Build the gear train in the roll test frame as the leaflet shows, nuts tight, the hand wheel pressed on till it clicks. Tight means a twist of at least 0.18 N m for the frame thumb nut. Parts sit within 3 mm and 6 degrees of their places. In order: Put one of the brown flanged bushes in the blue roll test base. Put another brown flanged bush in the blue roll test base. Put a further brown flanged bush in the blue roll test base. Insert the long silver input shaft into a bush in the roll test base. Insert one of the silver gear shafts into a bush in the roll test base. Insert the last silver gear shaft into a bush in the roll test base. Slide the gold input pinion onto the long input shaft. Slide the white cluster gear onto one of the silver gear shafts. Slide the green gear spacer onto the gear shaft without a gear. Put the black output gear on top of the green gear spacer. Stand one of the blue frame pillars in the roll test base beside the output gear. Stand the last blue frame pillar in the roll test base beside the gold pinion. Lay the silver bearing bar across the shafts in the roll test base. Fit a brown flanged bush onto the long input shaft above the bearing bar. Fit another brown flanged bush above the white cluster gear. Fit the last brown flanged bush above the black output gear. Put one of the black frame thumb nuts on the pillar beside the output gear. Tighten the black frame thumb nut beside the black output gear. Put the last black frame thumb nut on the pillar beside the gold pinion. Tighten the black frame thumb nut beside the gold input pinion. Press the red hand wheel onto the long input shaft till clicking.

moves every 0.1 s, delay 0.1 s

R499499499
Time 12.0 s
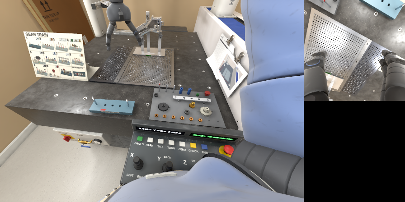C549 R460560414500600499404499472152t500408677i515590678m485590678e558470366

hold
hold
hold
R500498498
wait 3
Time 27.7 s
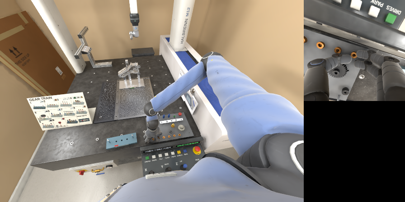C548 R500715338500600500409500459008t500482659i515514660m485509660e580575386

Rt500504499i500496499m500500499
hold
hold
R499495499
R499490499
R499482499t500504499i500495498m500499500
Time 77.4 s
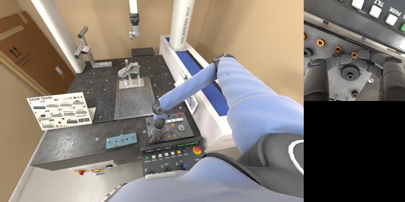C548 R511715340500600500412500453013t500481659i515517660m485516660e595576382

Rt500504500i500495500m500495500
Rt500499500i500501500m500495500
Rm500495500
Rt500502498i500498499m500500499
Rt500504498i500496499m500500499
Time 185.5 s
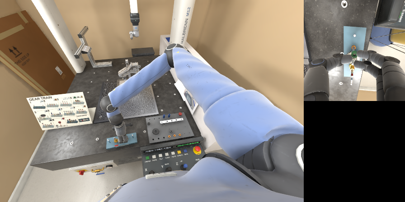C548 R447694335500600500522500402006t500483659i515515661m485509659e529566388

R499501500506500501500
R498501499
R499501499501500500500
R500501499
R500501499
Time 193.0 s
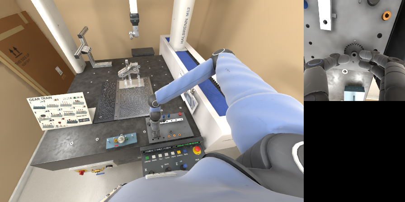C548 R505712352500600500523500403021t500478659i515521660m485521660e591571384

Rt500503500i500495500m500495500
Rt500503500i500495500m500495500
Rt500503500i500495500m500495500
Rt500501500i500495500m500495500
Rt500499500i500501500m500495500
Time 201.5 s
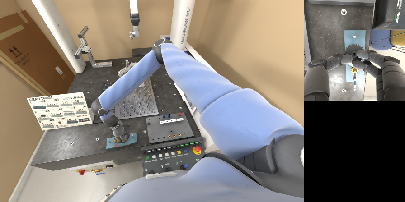C548 R447695336512599504514502401006t500483659i515515661m485508658e514559386

hold
R499499498
hold
hold
R499508499
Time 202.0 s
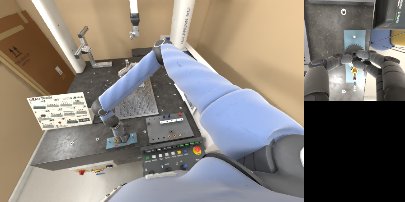C548 R447696336512599504515502401006t500483659i515515661m485508658e514560385

R499517499e499511499
R499519498e497512498
R499516499t500503498
R499510499t500501499i500498499
Rt500499500i500501500m500501500
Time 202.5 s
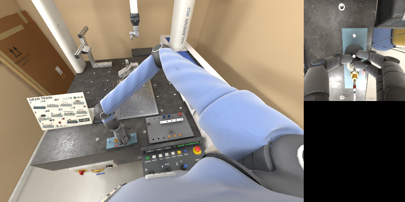C548 R447704336513599504515502401006t500483659i515515661m485508658e512565385

Rt500498500i500503500m500502500
Rt500496500i500504500m500504500
Rt500492500i500508500m500512501
Rt500494499m500513501
Rm500510501
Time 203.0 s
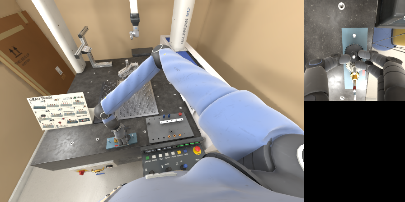C548 R447704336512599504515502401018t500477659i515521661m485515659e512565385

Rm500505501
hold
Ri500500499
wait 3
R501486499499500504500
R505473501497500507500t500501500
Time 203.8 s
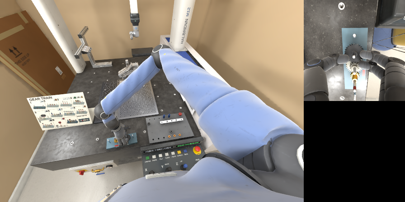C548 R447704336512599504515502401025t500475658i515523660m485522660e512565385

R518469510497499508500i500499500
R531474519497499507500
R540484525498500505500e568483510
R544495528499500502500e563489506
R543500529500499500500e556494502
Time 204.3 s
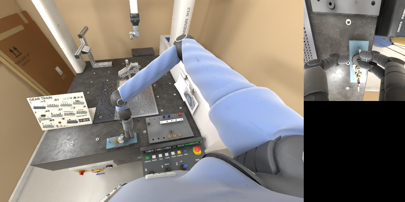C549 R461692345500600500515500401024t500476658i515522660m485522660e539556391

R543500528e557496500
R544499528e557495497
R545500529e558493496
R544500529500499500500e555493493
R545500529e554493492
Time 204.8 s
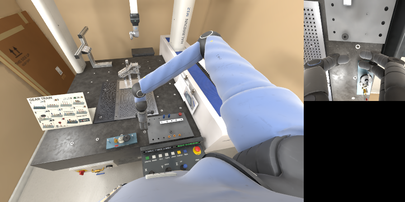C549 R485693361500600500516500401024t500476658i515522660m485522660e569553390

R544499528e551493490
R544499529
R544500529
R543500529501499499500
R540501527
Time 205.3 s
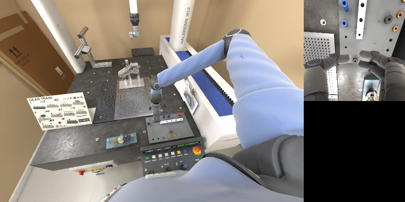C549 R509693377500600500517500401024t500476658i515522660m485522660e596549384

R536502523500499500500
R528509518
R520517512
R510519505e513523494
R502515502
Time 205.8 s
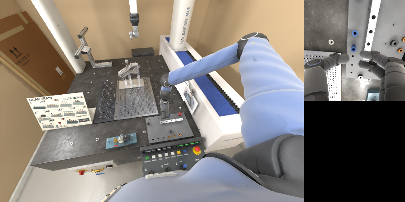C549 R524699387500600499519500402024t500476658i515522660m485522660e611551378

R500508499
hold
R499499498
hold
hold
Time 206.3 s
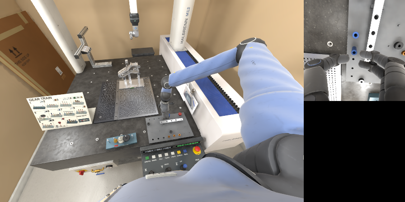C549 R525702387500600500519500402024t500476658i515522660m485522660e613556377

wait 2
R500506499
R500513499
R499515499
R498513499
R499508499
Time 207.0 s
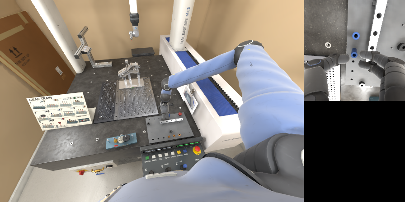C549 R525707387500600500519500402024t500476658i515522660m485522660e612559377

hold
hold
Rt500504500i500496500m500496500
Rt500505500i500495500
Rm500495500
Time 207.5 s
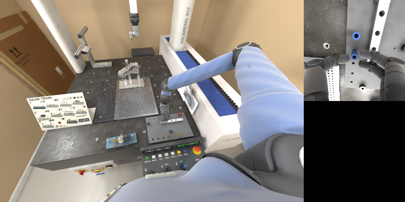C549 R525709387500600500519500402023t500477658i515522660m485522660e612560377

Rt500503500i500495500m500495500
Rt500503500i500495500m500496500
Rt500503500m500495500
Rt500498500i500501500m500495500
hold
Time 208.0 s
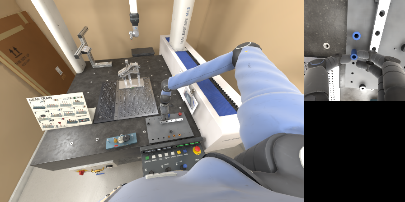C549 R525709387500600500519500402011t500482659i515516660m485515660e612560377

Rm500495501
Rm500495500
Rt500503499i500499499m500500499
Rt500507498i500495498m500498498
Rt500506500i500495500m500498500
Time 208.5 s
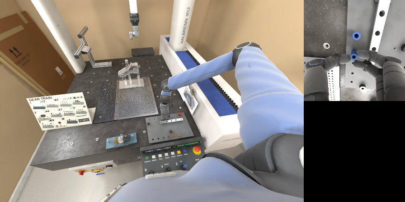C549 R525709387500600500519500402010t500480659i515517660m485508660e612560377

Rt500501500i500499500m500499500
Rt500503498i500497498m500498499
Rt500506495i500494496m500496497
Rt500507495i500493496
Rt500508496i500492497m500496498
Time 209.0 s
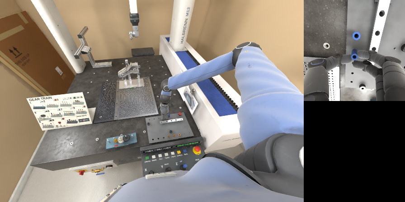C549 R525709387500600500519500402005t500483658i515516660m485506658e612560377

hold
Rm500498500
Ri500490496m500498500
R500496498t500508496
R499485498
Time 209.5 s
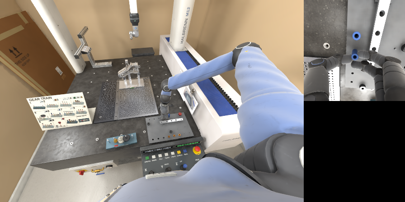C549 R525709387500600500519500402002t500484658i515517660m485502657e612560377

R497472497
R486466489500499500500e496483502
R473467478500497499500e484483509
R462476471500495499500e472490514
R458486468500495499500e464499515
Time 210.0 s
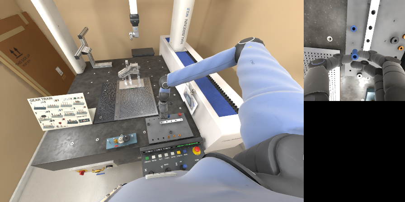C548 R519698383499600501520501402002t500485658i515517660m485501656e609555378

R456488468500495500500e460500514
R456490466499494500500e457500514
R457490465499494500500e456501513
R457490465500495500500e454503511
R456488466500495500500e452501510
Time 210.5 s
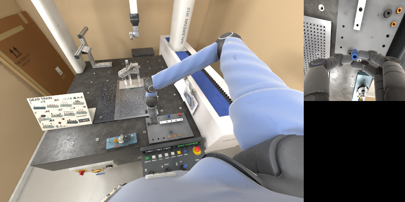C549 R497690366500600500530500405002t500485658i515517660m485501656e587552386

R455489466499494500500e450499509
R456491465499494500500
R456488467500495500500
R459490468500495500500
R462494470500495500500e453502500
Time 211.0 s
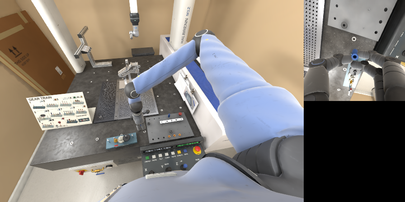C549 R473684349500600500539500408002t500485658i515517660m485501656e559552391

R469502476500496500500e461504499
R477511482500497500500e472513498
R488517490e486517498
R495515496
R499508499
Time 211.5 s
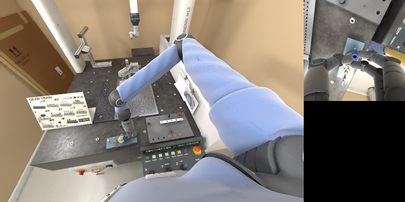C548 R459688339501600500545500411002t500485658i515517660m485501656e540556391

hold
R499499498
hold
hold
hold
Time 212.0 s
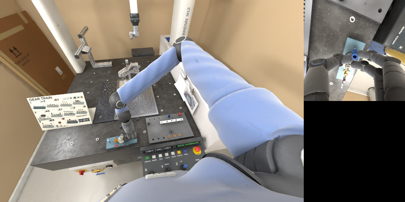C548 R459691338500600500545500411002t500485658i515517660m485501656e539558390

hold
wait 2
R499500499
R499501499
R500502499
hold
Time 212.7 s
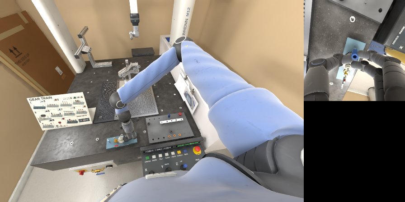C548 R459691339500600500545500411002t500485658i515517660m485501656e539559390

R499501499
hold
R499500498
R500500499
R500501499
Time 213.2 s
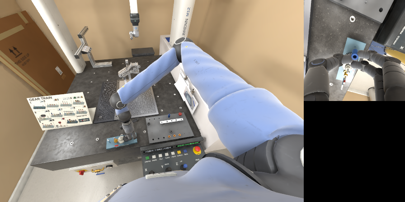C549 R459692339500600500545500411002t500485658i515517660m485501656e539560390

hold
R499501498
R499502499
hold
hold
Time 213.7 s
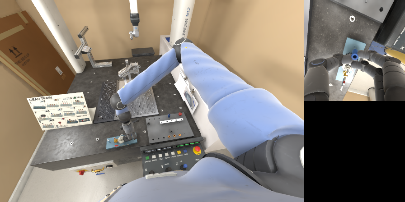C548 R459693339500600500545500411002t500485658i515517660m485501656e539561390

hold
R499508498
R499517498
R500522498
R499522499
